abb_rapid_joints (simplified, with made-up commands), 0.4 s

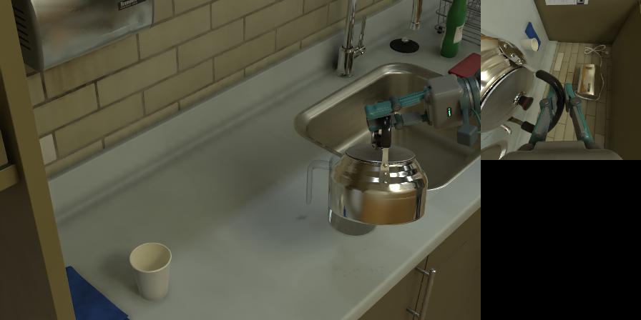R joints -61 107 36 41 -26 -35 112, 456 606 351, 68 69 -26, 13 23 96, 12. Torso joints 667. Base. Camera -45 1420 954, 56 -57 -60, -71 -71 1
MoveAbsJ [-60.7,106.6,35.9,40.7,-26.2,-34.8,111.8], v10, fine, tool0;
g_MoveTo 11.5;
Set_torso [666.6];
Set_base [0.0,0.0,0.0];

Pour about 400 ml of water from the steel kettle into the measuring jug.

MoveAbsJ [-60.8,106.7,35.8,40.6,-26.1,-35.0,111.7], v10, fine, tool0;
g_MoveTo 0.0;
